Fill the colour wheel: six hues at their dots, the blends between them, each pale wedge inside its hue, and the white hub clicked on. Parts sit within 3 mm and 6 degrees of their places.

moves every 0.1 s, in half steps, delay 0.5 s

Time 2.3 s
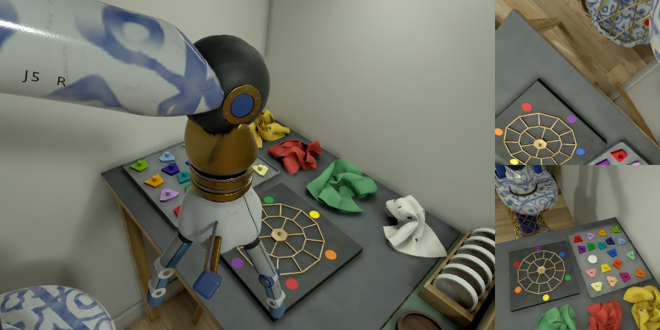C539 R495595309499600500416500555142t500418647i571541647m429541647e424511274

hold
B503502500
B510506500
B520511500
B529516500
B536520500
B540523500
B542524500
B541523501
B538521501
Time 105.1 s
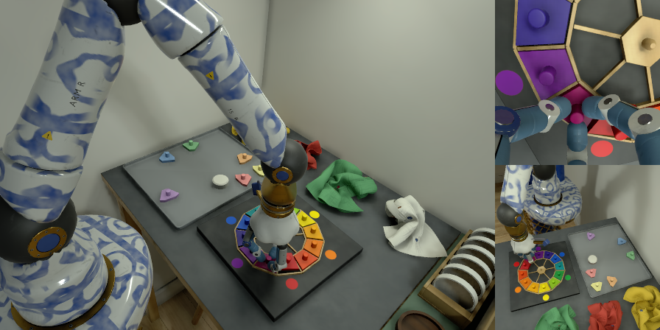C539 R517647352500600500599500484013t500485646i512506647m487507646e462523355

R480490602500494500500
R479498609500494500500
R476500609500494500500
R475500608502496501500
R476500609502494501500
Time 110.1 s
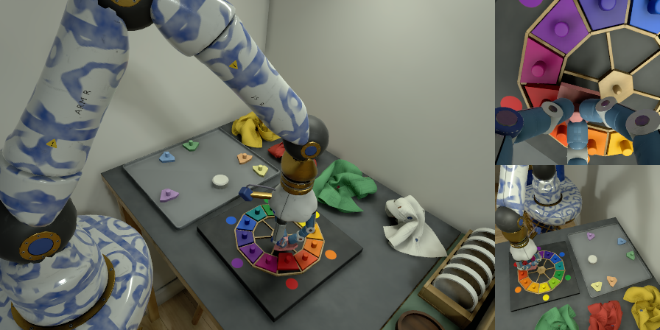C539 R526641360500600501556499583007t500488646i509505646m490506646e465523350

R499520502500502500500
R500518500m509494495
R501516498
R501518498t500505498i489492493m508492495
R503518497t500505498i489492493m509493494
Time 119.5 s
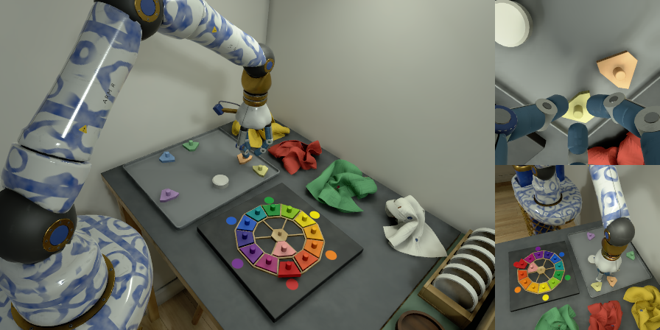C539 R506638434499600500559501581019t500482647i515509647m485509647e456537380

R500500500
hold
hold
hold
R500510500
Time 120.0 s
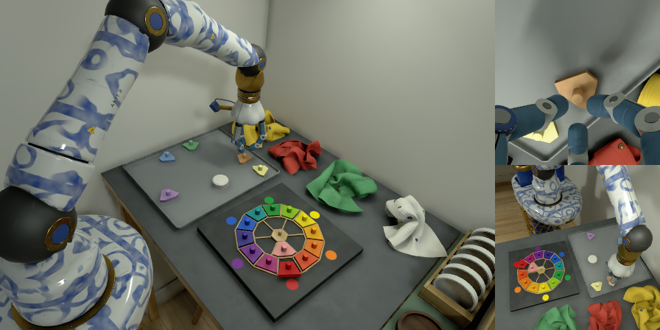C539 R504643443500600500559501581019t500482647i515509647m485509647e456544387

R498522499
R498528499
R498526499t500503500i497498500m502498500
R500518500t500505500i495497500m504497500
R500512500t500506500m505497500
Rt500505500i495497500m505497500
Rt500506500i495497500m505497500
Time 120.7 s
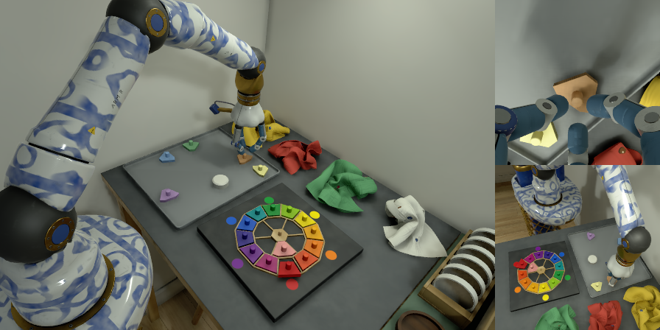C539 R504646443500600500559500581019t500482647i515509647m485509647e457546388

Rt500503499i496498498m504498498
Rt500506497i492495495m508496495
R500500500t500508494i488493492m512493492
R501488498t500509495
R503474497t500508495m511494493
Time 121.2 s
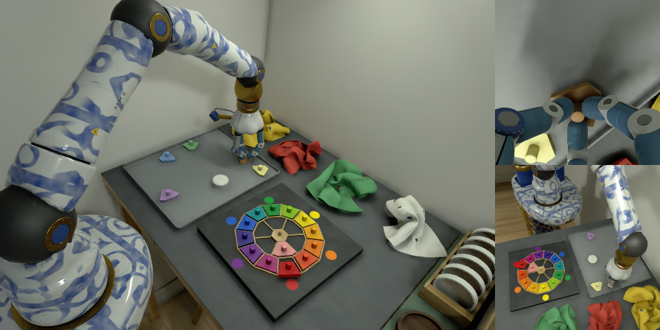C539 R504649443500600500559500581009t500488647i511506647m488507647e457547389

R507456482500496500500
R513446464500492500500
R525460438500488500500
R534482417499486502500
R538494408499486502500e511468460
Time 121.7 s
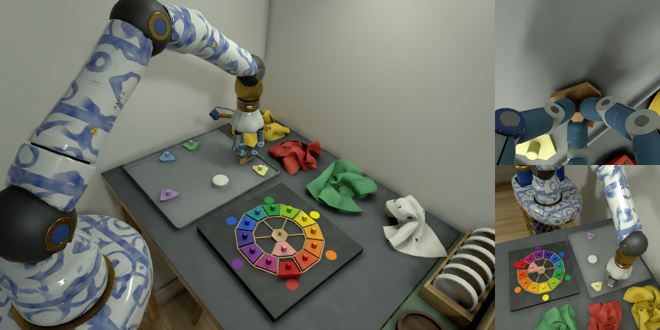C539 R504648443500600500559500581007t500489646i510505647m490506647e457546389

R540498406498486499500
R538500408498486499500
R540500406500486500500
R538500405499486502500
R537500406497486500500
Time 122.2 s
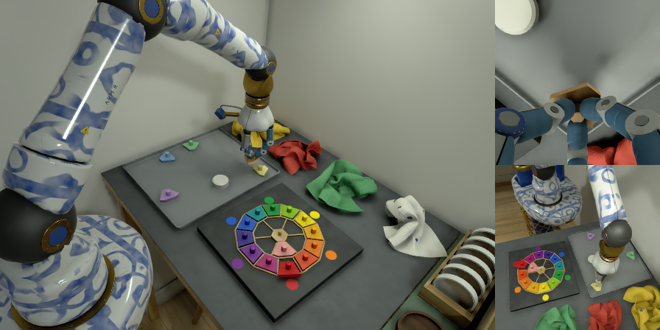C539 R511639425499600500550500587007t500489646i510505647m490506646e458535377

R538500408498486499500
R538498408498486499500
R537498406499484502500
R537500406499486502500
R536502414498488499500
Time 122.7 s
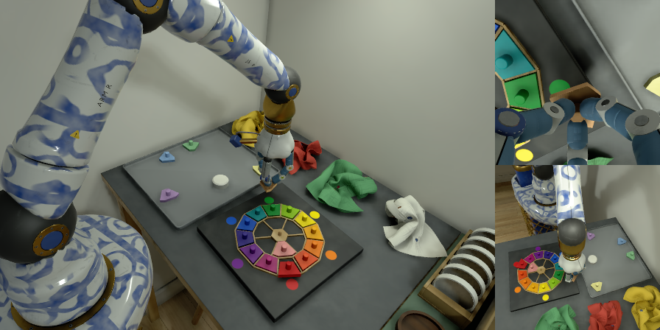C539 R521639399500600500537500593007t500489646i510505647m490506646e463529365

R532504425498490499500
R520510449498494499500
R510512472
R503508490
R503502497500500500500t500508496m510494494
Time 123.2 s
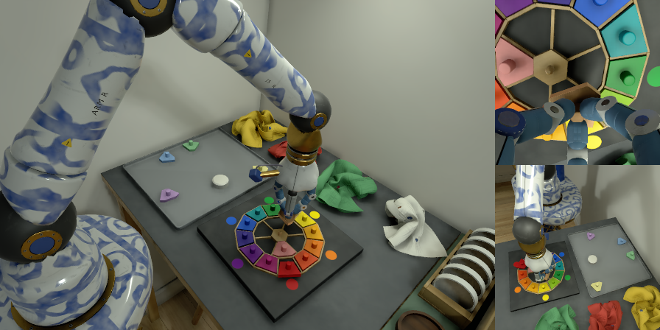C539 R531639373500600500524500597007t500489646i510505647m490506646e469527354

hold
hold
R499508502
R497516503500498500500
R497520503
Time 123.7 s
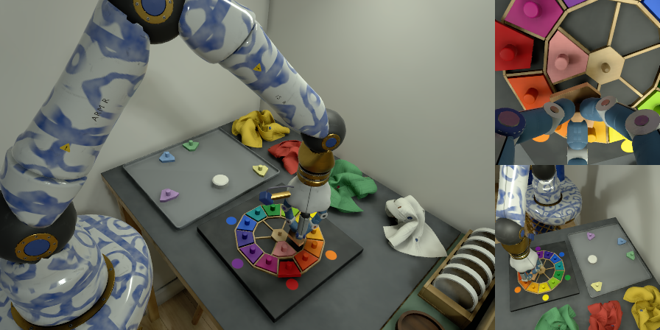C539 R534641366500600500522500598007t500489646i510505647m490506646e471527351

R499520502
R500516500
R500512500
R500510500
R500508500
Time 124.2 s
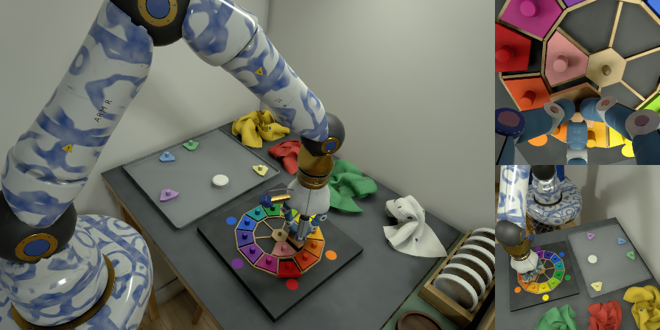C539 R534644366500600500521500598007t500489646i510505647m489506646e473528352

hold
hold
R500502500t500504498i494497497m505497497
Rt500499500i500500501m501500500
R500502500i501500500m499500500
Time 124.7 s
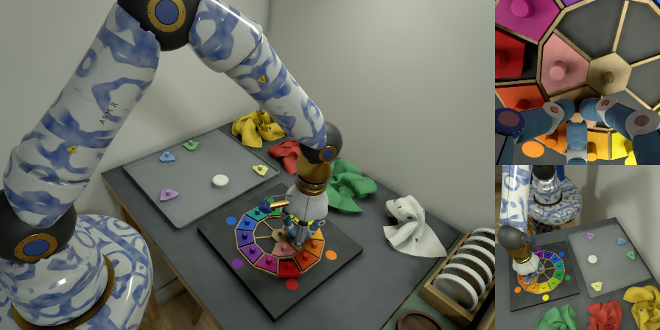C539 R534647366500600500521500598008t500488646i510505647m489506646e474529353

Rt500499500i501501500m499501500
R500500500t500498500i502501499m498501500
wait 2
R500498500t500498500i503502500m498501500
R500488500t500497500i503502500m498502500
R499474504500496500500
R490460528500480500500
R482456557500462500500
R475472582500450500500
R472490595500444500500
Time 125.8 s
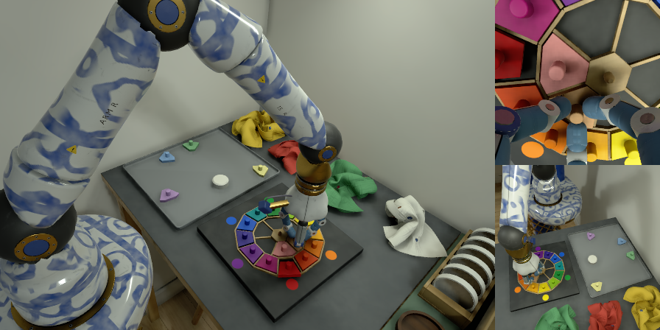C539 R534647366500600500521500598014t500485647i513507646m486507646e474529353

R470498601500442500500
R468500603500440500500
R468500603500440500500
R470500601500442500500
R470500601500442500500e497524542
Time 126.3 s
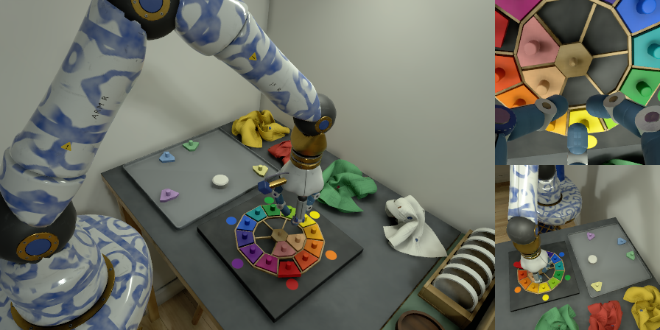C539 R530638380500600500490500599019t500482647i515508646m485509646e469527355

R470500601500442500500
R469506596500446500500
R473514584503454500500
R483520556503470500500
R493522525500488500500
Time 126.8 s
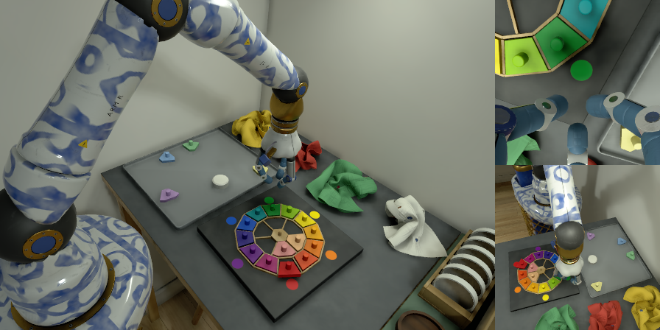C539 R521638409500600499438501578019t500482647i515508646m485509646e469532365

R498516509
hold
hold
hold
hold
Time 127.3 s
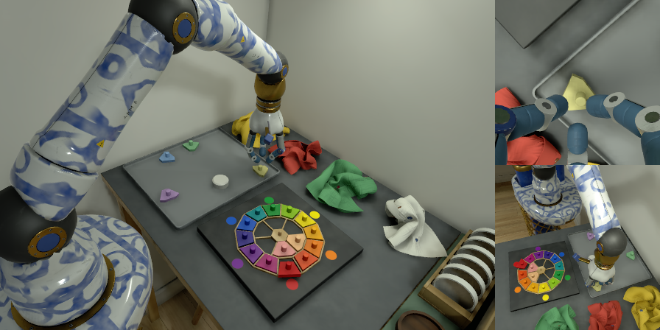C539 R515641430500600499412500547019t500482647i515508646m485509646e470540374

R499510502
R497522500
R497526500
R499524502t500503500i498499500m502499500
R500518500t500505500i496498500m504498500
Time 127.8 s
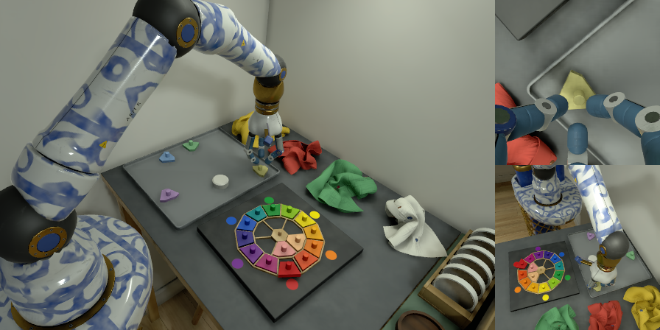C539 R515643430500600499412500547019t500482647i515508646m485509646e470541375

R500512500t500505500
R500506500t500505500i496498500m504497500
Rt500505500i496498500m504497500
Rt500500499i499500500m504497500
Rt500502498i497498498m503498498
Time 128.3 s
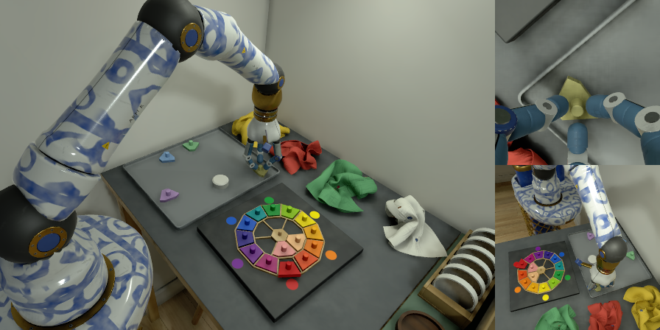C539 R515649431500600499412500547015t500485647i514508646m486508647e472543376

R500498500t500506497i493496496m507496496
R500486500t500508497i491495495m507496495
R501472498500506500500
R502462491501524498500
R504458485500544500500t500505498i492495496m507496496
R506466477502556501500t500506497i492494495
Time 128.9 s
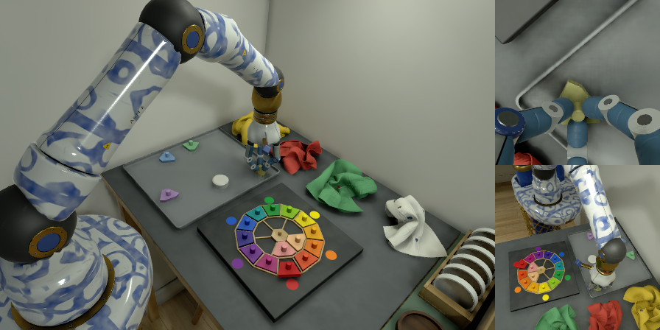C539 R515650431500600499412500547009t500487647i512507647m490506647e472543376

R511476470502562501500t500507497i491494495m509495495
R513486464500564500500t500508496i490493494m510494494
R512492463500562500500i489493494
R512496463500562500500
R513498462499562502500
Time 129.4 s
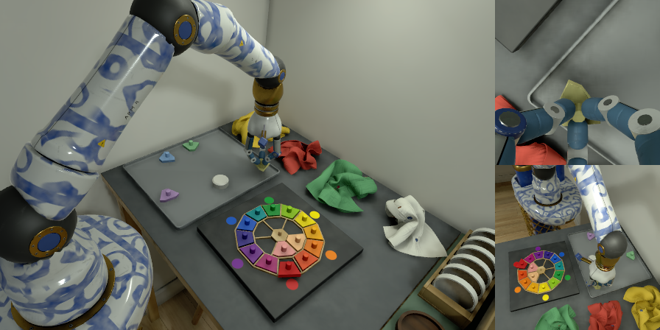C539 R515641429500600500425500566007t500489646i511506646m490506646e468538374

R513500462499562502500
R512500463500560500500
R512498463500560500500
R513500462500562500500e490494500
R513500462500564500500e489494501
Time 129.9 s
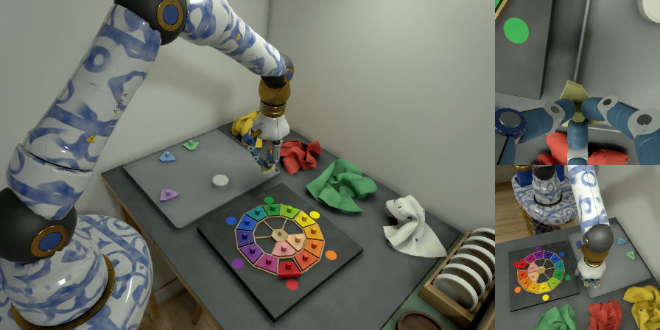C539 R519638419500600500476500597007t500489646i511506646m490506646e466534371

R512500463500562500500
R512500463500560500500
R513500462500562500500
R513500462500562500500
R512500463500562500500
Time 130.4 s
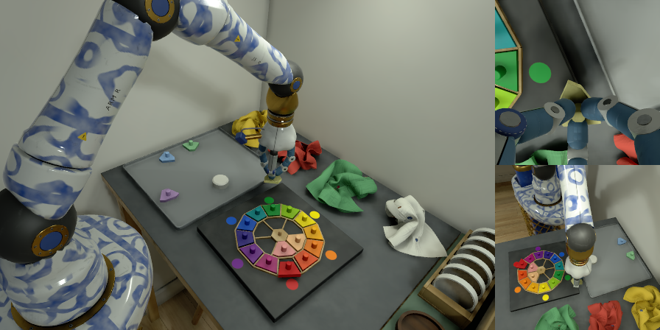C539 R522638408500600500535500594007t500489646i511506646m490506646e464532370

R512500463500562500500
R513500462500562500500
R513498462500560500500
R513500462500560500500
R512500463500562500500
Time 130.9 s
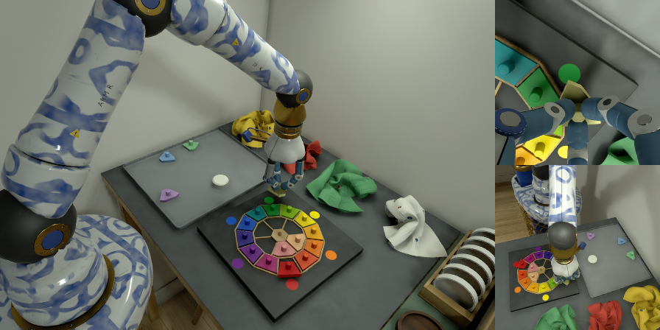C539 R525638399500600500578500562007t500489646i511506646m490506646e463531369

R512500463500562500500
R511502460500558500500
R513504462500552500500e502506507
R511508468500534500500
R508512478500516500500
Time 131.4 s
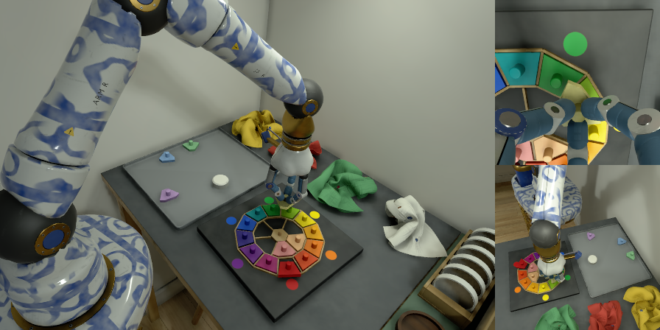C539 R529638387500600500600500502007t500489646i511506646m490506646e463531368

R504508485
R501502496500502500500
R500500500
hold
R500502500
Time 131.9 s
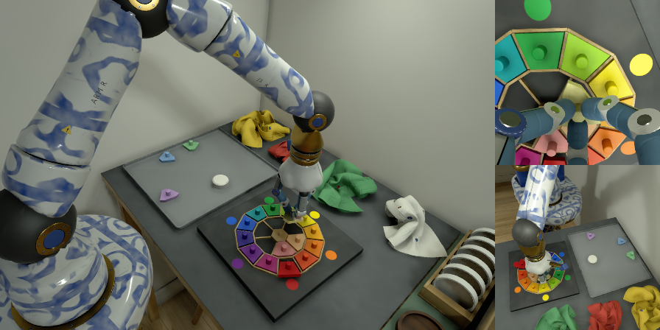C539 R531639378500600500591500459007t500489646i511506646m490506646e464532369

R500508500
R501514498500502500500
R501520498
R501520498
R500518500
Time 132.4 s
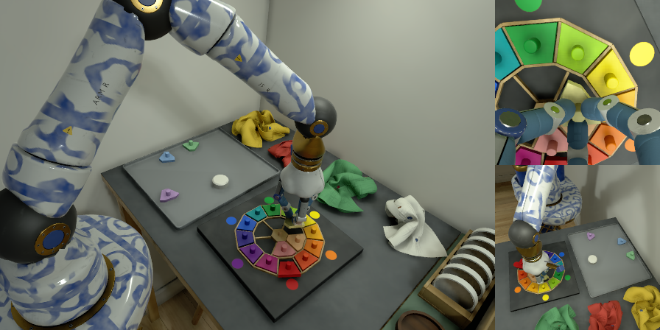C539 R532641376500600500590500456007t500489646i511506646m490506646e465532369

R500514500
R500510500
R500506500
R500504500
hold
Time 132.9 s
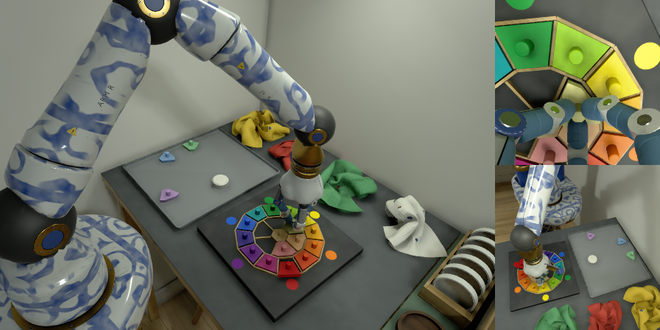C539 R532646376500600500590500455007t500489646i511506646m490506646e467534370

R500504500
hold
Rt500506497i492494495m507496496
R500502500t500502499i497498499m502499499
R500500500t500499500i501500500m499500500
Rt500499500i501501500m499501500
Rt500498500i502501500m499501500
Rt500498500m498501500
Ri502501500
Rt500498500i501500500
R500498500t500497500i502501500m498501500
R500486500t500497500m497501500
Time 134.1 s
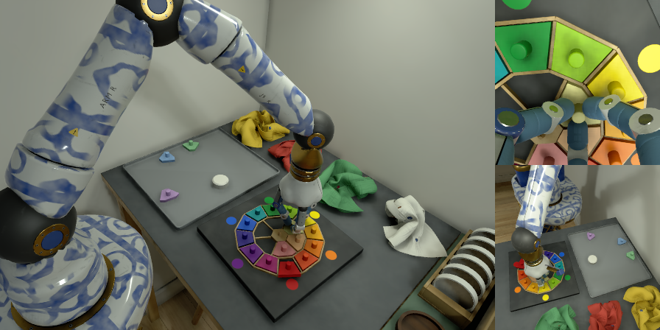C539 R532647376500600500590500455011t500487646i513507647m488507646e467535370

R497474503500498500500t500497500
R481462521500482500500
R462458541500464500500
R445472559500454500500
R436490569499448502500
R434498575499444502500
R434500575500444500500
